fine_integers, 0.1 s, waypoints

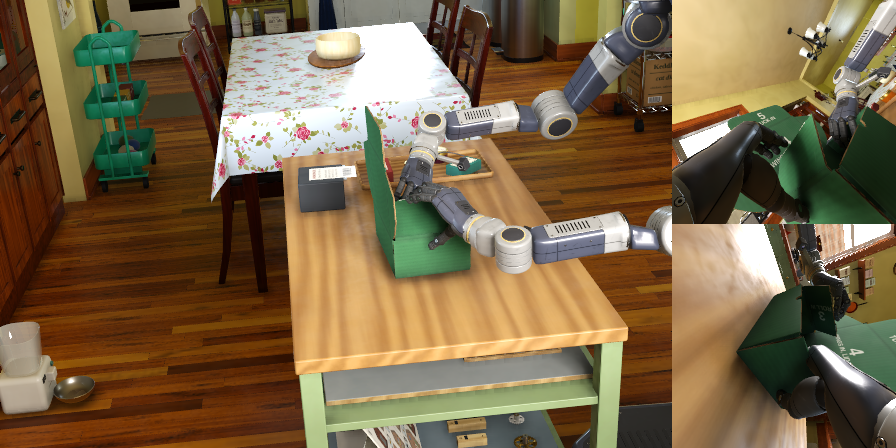R 646 -96 29, 52 22 -82, -10 97 20, 7, tips 13 42 122, 24 62 124, 4 65 123, -13 68 122, -26 68 109. L 617 121 127, 63 -61 -48, -15 51 -85, 82, tips 15 12 123, 22 -88 129, 3 -83 126, -13 -84 125, -32 -85 110. Base. Camera 778 1797 866, 1 -91 -40, -100 2 -7
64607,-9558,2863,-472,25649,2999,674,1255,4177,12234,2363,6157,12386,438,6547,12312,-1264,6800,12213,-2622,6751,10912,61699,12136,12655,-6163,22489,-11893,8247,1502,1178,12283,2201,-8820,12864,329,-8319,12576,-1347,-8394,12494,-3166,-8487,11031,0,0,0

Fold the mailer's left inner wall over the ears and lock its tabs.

64581,-9260,2303,-483,25374,3102,0,1363,5434,11741,2344,6152,12352,435,6534,12310,-1267,6811,12211,-2600,6541,10899,61753,12231,12570,-6196,22567,-11798,7311,1590,1014,12375,2200,-8142,12857,386,-7186,12581,-1287,-7153,12344,-2901,-7860,11026,27,-5,-2
